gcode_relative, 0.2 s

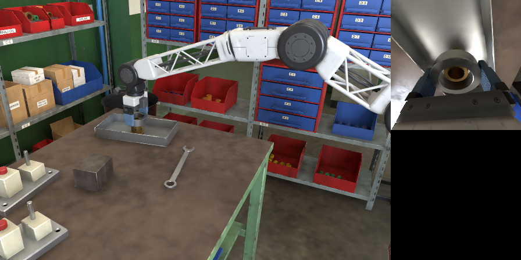R 1163 -22 949, 0 0 -100, 0 -100 0, 86. Camera 434 1012 1506, 37 -82 -44, -91 -42 3

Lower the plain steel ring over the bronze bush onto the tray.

G91 G1 X0.2 Y-0.1 Z-22.6 A0.0 B0.0 C0.0 S75.5
